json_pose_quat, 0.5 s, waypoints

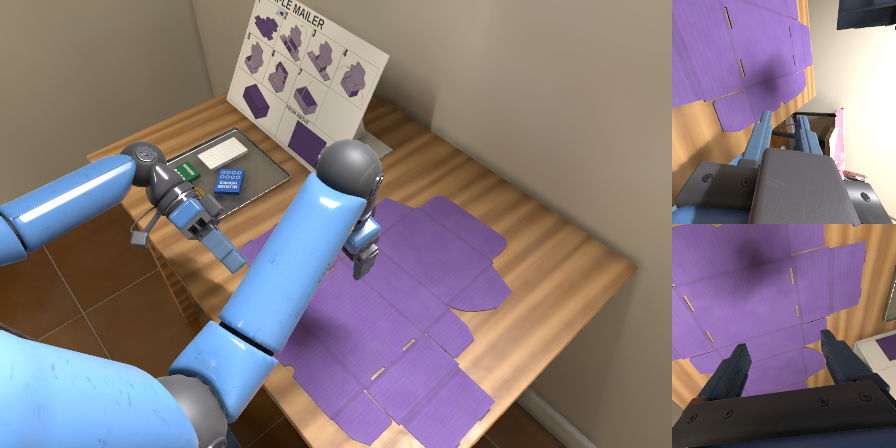R 502 -44 164, 13 20 -97, -2 98 20, 85. L 376 77 111, 17 -86 -48, -33 -51 79, 30. Base. Camera 203 -388 774, 41 49 -77, 76 -64 0
{"right": {"position": [0.502, -0.044, 0.164], "rotation": [0.064, -0.002, 0.993, 0.100], "gripper": 0.085}, "left": {"position": [0.376, 0.077, 0.111], "rotation": [0.483, 0.855, -0.105, 0.161], "gripper": 0.030}, "base": [0.000, 0.000, 0.000]}

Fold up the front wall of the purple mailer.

{"right": {"position": [0.493, -0.048, 0.148], "rotation": [0.086, 0.003, 0.988, 0.127]}, "left": {"position": [0.270, 0.011, 0.101], "rotation": [0.670, 0.713, 0.105, 0.179]}}
